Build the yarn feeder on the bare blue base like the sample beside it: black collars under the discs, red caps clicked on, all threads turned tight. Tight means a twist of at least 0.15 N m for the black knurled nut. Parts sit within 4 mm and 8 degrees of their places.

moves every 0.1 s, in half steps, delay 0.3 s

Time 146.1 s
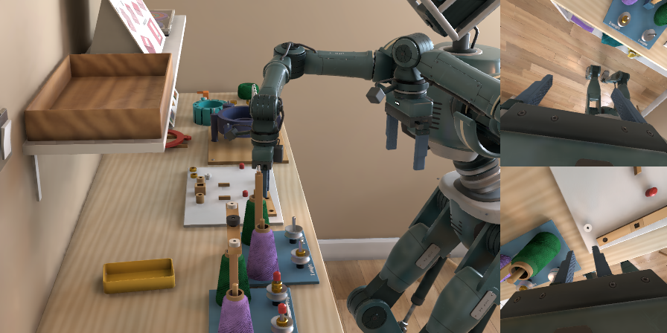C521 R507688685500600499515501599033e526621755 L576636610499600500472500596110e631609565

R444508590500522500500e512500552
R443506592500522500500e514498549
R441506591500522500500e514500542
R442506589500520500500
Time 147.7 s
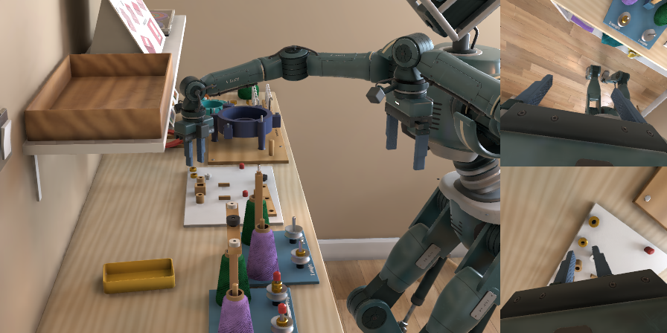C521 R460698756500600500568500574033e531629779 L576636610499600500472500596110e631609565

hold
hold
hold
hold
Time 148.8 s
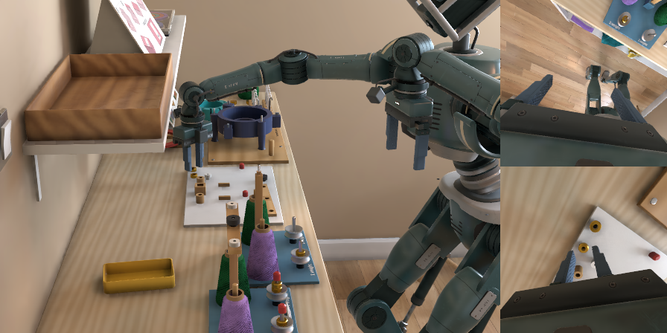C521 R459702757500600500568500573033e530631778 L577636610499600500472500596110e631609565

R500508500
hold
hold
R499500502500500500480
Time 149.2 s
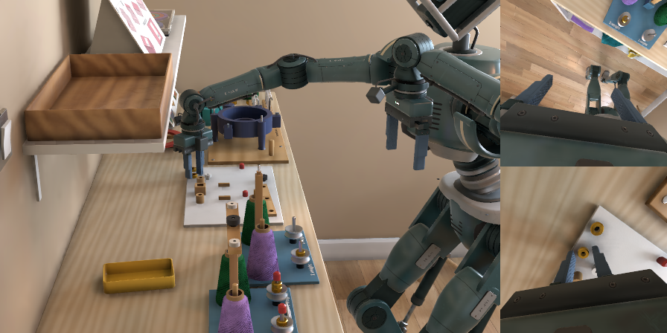C521 R459707757500600500568500573033e530634776 L576636610499600500472500596110e631609565

hold
hold
hold
hold
hold
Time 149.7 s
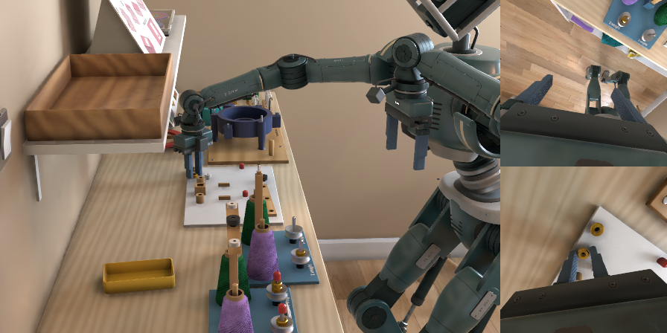C521 R459707757500600500568500573021e530634776 L576636610499600500472500596110e631609565

R503476495
R509452484500496500500
R528442458500490500500
R545448431500484500500
R555460416500480500500e506466515 Le500498500
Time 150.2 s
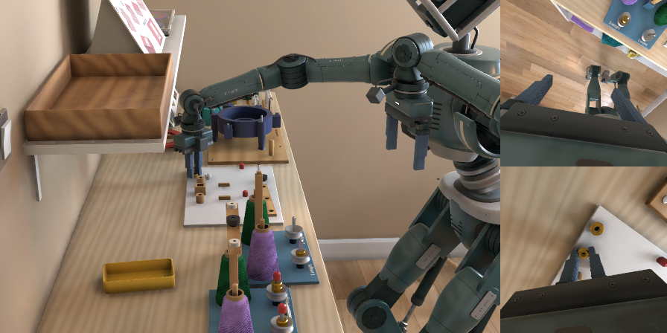C521 R459707757500600500568500573020e530633777 L576636610499600500472500596110e631609565

R559472409500478500500
R561480406501478498500
R561484406501478498500
R559482405500478500500
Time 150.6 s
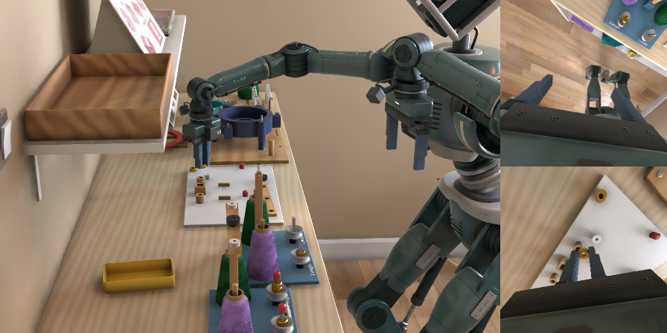C521 R468694744499600500560500580020e532626782 L576636610499600500472500596110e631609565

R559482405498478499500
R559484405498478499500
R561484406500478500500
R561484406500478500500e487484449
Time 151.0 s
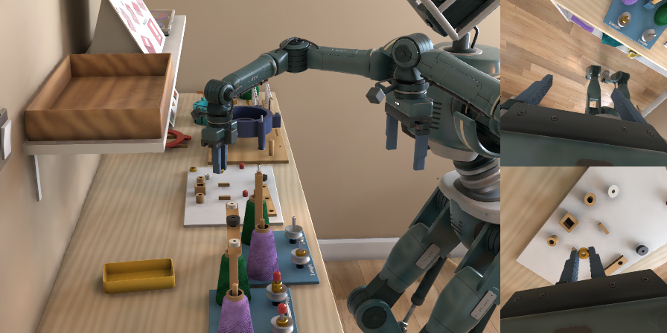C521 R481690723499600501546500589020e531623779 L576636610499600500472500596110e631608565

R559484405500478500500
R559484405500478500500
R562484404498478499500
R561484406499478497500
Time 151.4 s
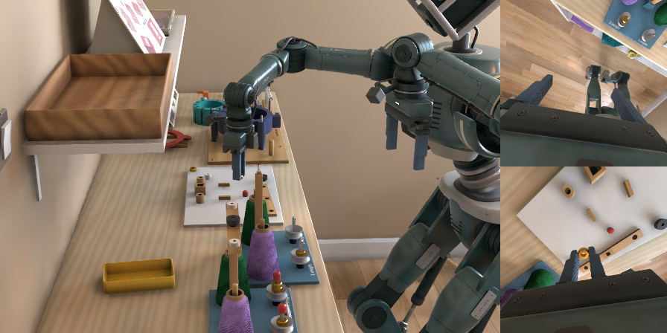C521 R493687706499600500532500595020e528621770 L576636610499600500472500596110e631608565

R561482406500478500500
R558482407500478500500
R558484407500478500500
R557490408500480500500
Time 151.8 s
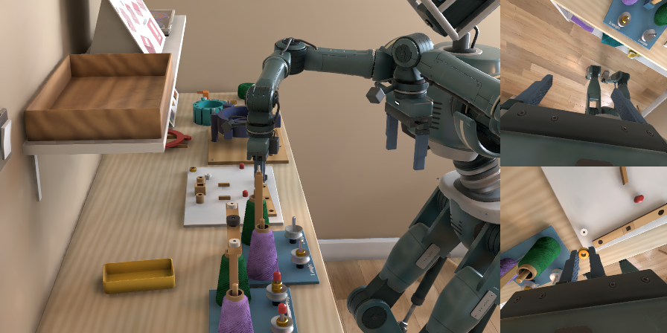C521 R507683683500600500514500599020e526619755 L576636610499600500472500596110e631608565

R553500417500482500500
R536514442498488499500
R519524469
R508522490
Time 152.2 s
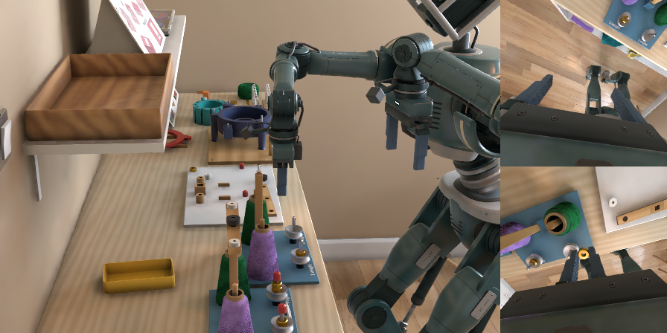C521 R520680663500600501498499600020e527618737 L576636610499600500472500596110e631608565

R502512496
R500504500
hold
hold
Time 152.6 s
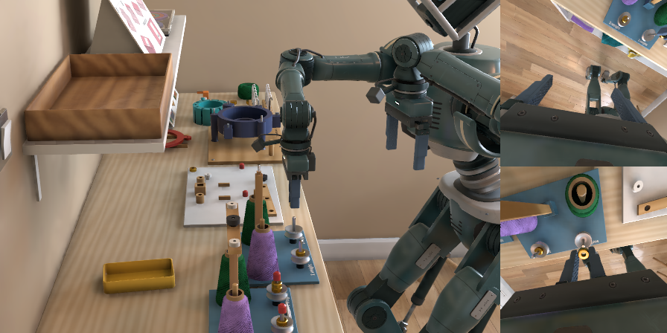C521 R526684655500600500493500600020e529620730 L576636610499600500472500596110e631608565

R500500500
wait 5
R500510500
R500520500
R500524500
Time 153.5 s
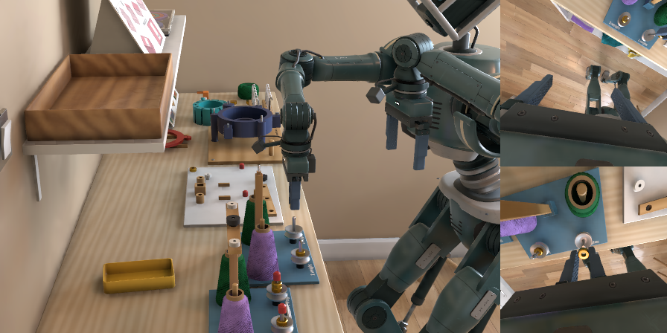C521 R526684655500600500493500600020e529621730 L576636610499600500472500596110e631608565

R500524500
R500522500
R500518500
R500510500
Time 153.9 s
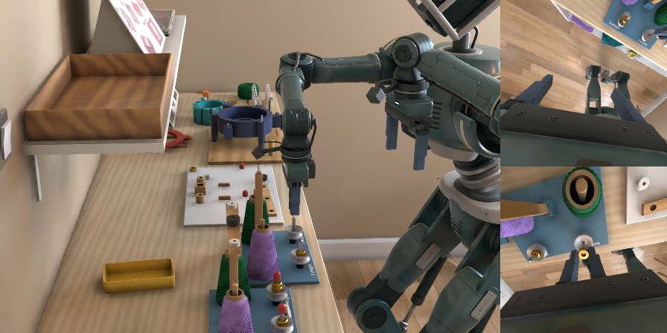C521 R526688655500600500493500600020e529622729 L576636610499600500472500596110e631608565

hold
hold
R500514500e501498498
R500528500
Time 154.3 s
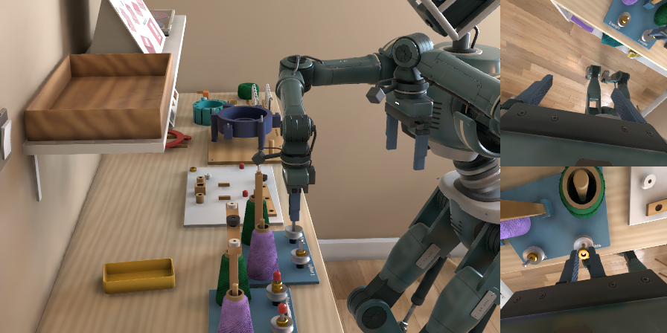C521 R526692655500600500493500600020e529624729 L576636610499600500472500596110e631608565

R500528500
R500524500
R500514500
R500508500500498500512
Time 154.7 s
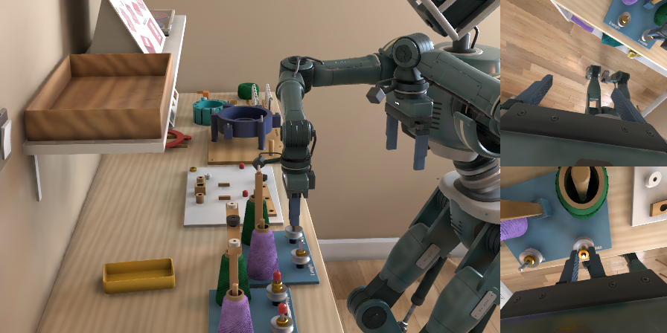C521 R526694654500600500493500600020e529625729 L577636610499600500472500596110e631609565

hold
hold
hold
R500496500
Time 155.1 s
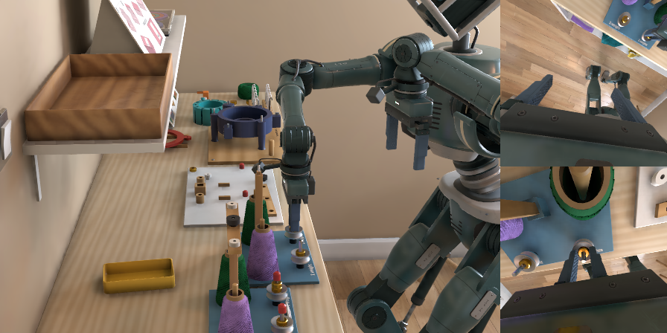C521 R526698655500600500492500600027e529627728 L576636610499600500472500596110e631608565

R500476500
R498456504500502500500
R492446523500506500500
R483448548500510500500
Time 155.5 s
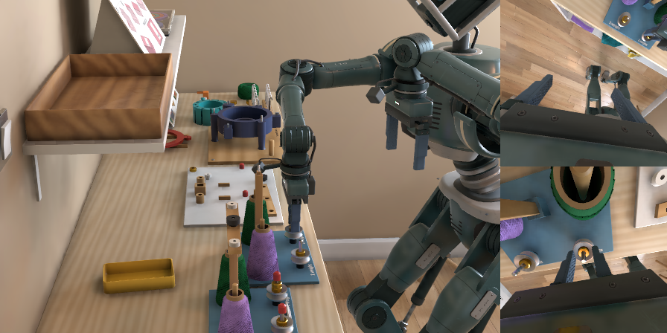C521 R526697655500600500492500600032e529627728 L576636610499600500472500596110e631609565

R473466574500516500500
R467486594500520500503
R463500601500524500500
R463506601500524500500
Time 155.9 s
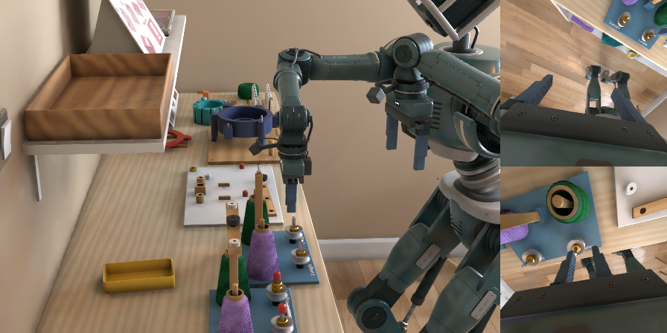C521 R523687661500600500498500600032e527621734 L576636610499600500472500596110e631609565

R463508601502522501500
R461510600503522499500
R457510599501524498500
R455510598500524500500
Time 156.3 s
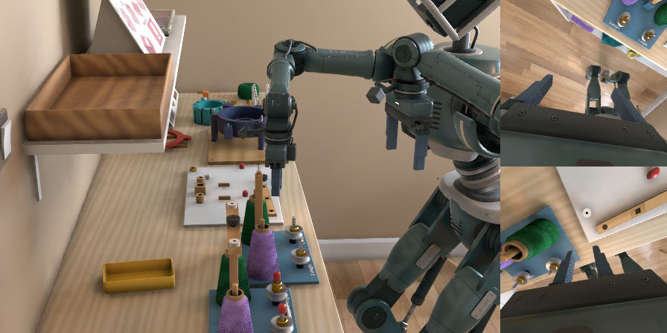C521 R515687683500600499515501599035e526620755 L576636610499600500472500596110e631609565

R451508596500524500500e522496572
R448508595500524500500
R445506591500522500500
R444508590502522501500
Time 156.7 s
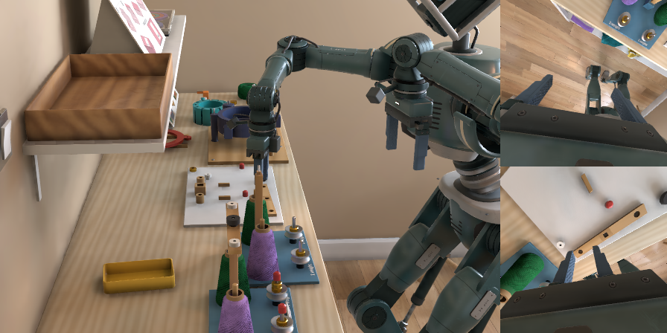C521 R506689704500600500532500595035e529621773 L576636610499600500472500596110e631609565

R442508589503524499500
R438508587500524500500
R436508588500524500500
R434508587500524500500
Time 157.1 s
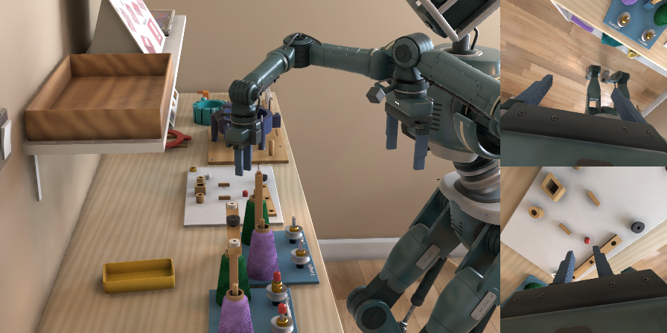C521 R495690721500600500546500589035e534621785 L576636610499600500472500596110e631609565

R434506582500524500500
R431506583500524500500e499504497
R432508581502522501500e492506486
R433510580502522501500e488510477
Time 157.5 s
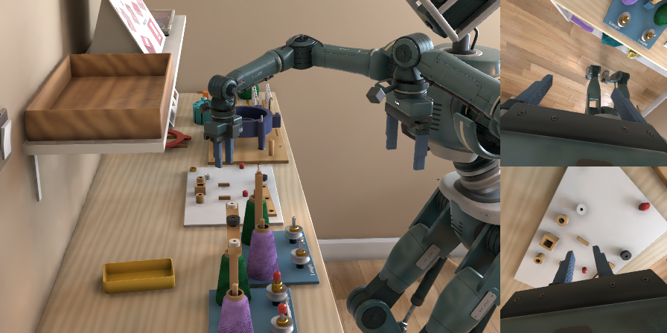C521 R480692743500600500563500578035e536624790 L576636610499600500472500596110e631609565

R437514577500522500500e483514468
R443520569499518502500
R460526547501510503500
R478530522502504501500
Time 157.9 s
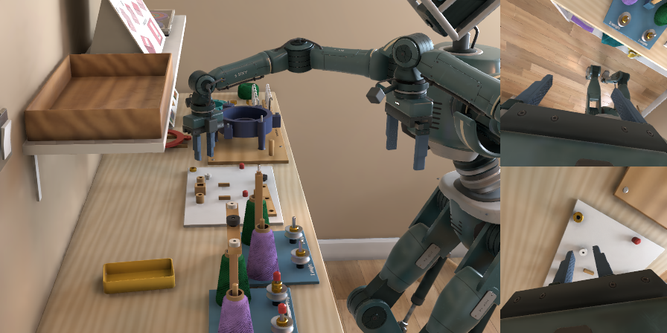C521 R465694760501600500575500566035e535625788 L577636610499600500472500596110e631609565

R490522506
R497510501
R500502500
R500502500
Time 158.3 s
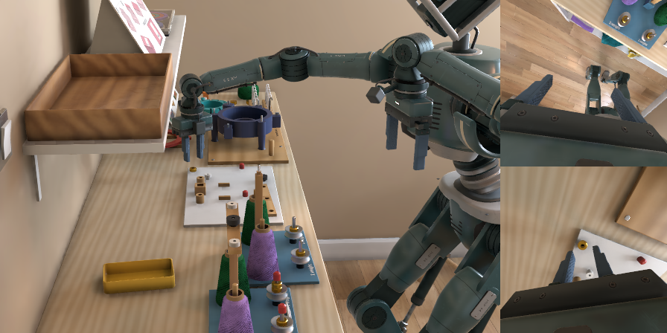C521 R458699769500600500580500560035e531630780 L576636610499600500472500596110e631609565

hold
hold
hold
hold
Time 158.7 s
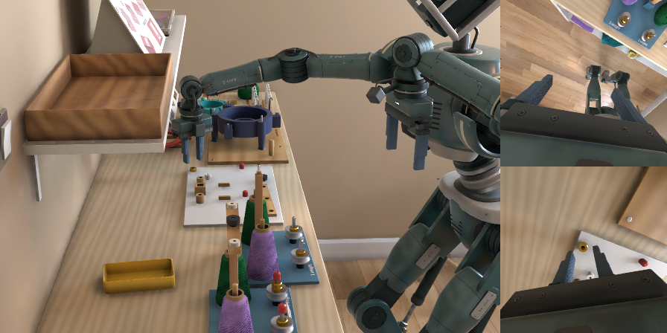C521 R458700769500600500580500560035e531631779 L577636610499600500472500596110e631609565

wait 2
R500514500
R500528500
R500530500
R498524499
R500516500
